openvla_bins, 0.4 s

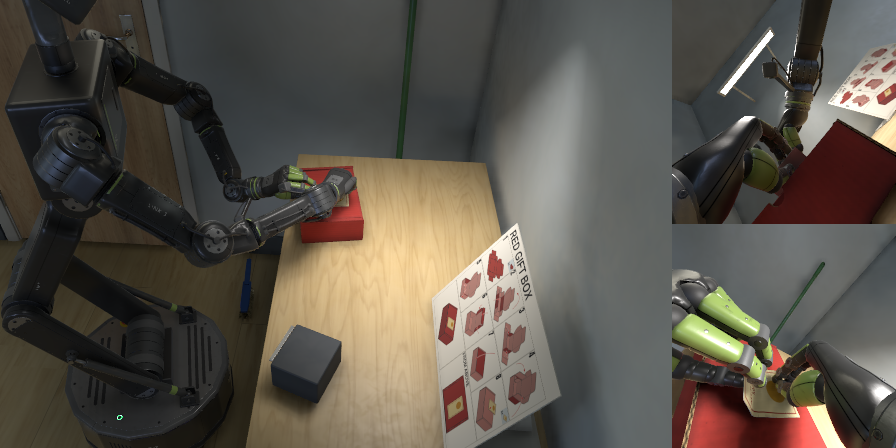R 8 -84 1618, 15 35 92, 34 -90 28, 0, tips 16 47 122, 25 52 126, 6 49 124, -10 42 60, -21 40 55. L -65 -84 1593, 96 22 16, -24 44 86, 13, tips 14 -34 123, 21 -62 125, 5 -61 124, -10 -40 66, -21 -39 60. Base. Camera 1888, 2 -74 -67

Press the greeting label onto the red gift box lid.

128 128 128 128 128 128 0 128 131 126 127 126 126 128 126 127 128 128 128 128 128 127 128 128 128 128 128 128 106 127 135 129 129 119 128 128 118 129 128 128 128 128 128 128 128 128 128
